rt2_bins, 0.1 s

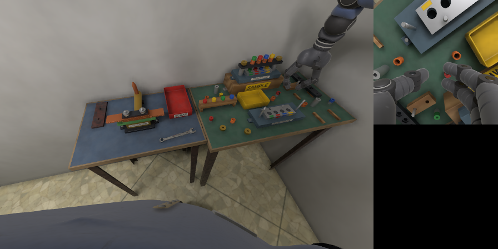R 822 -344 108, 0 -1 -100, 19 98 -1, 23, tips 0 -23 176, 15 22 178, -15 22 178. Base. Camera 128 14 554, 57 16 -80, 27 -96 -1

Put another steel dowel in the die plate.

0 144 118 126 128 128 128 216 128 128 128 128 128 128 128 128 128 128 128 128
